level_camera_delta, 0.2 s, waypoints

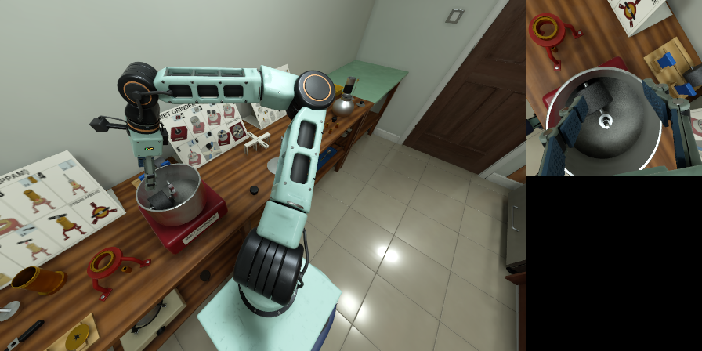R -358 399 359, -42 91 -2, -50 -21 84, 83. Base. Camera 672, 0 75 66, 100 0 0

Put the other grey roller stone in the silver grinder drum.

R486499517498518499500
